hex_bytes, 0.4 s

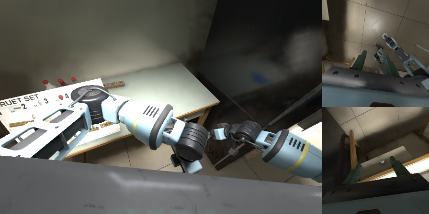R 276 592 310, -30 85 43, -94 -18 -30, 80. L 79 492 123, 0 100 -1, 39 -1 -92, 50. Base. Head 5 50. Camera 1406, 0 77 64, 100 0 0

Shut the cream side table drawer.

done
